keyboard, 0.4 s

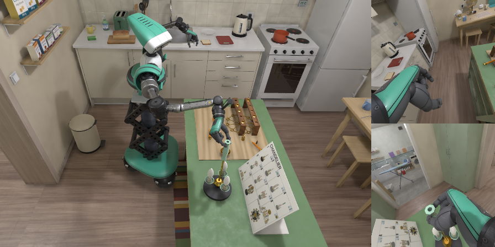R 236 879 815, 55 62 -56, -72 0 -70, 7, tips 15 31 124, 15 62 125, 7 45 63, -10 43 56, -22 42 51. L 97 900 1947, 13 96 -23, -87 0 -50, 32, tips 15 -14 124, 15 -80 125, 7 -44 74, -10 -40 66, -21 -39 59. Base. Camera 1278, 3 68 73, 100 -4 0

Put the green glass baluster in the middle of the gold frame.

R> f32 x7
